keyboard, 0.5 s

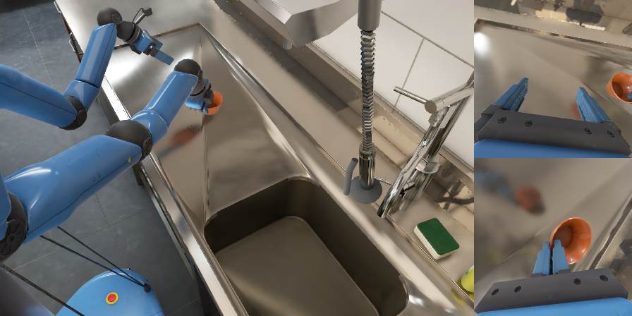R -109 833 939, 12 92 38, 28 -40 87, 8. L -263 758 1148, 59 74 33, 48 1 -88, 94. Camera 1155, 0 76 65, 100 0 0

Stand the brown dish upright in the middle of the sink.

R> d5 r1 s8 e1 x8
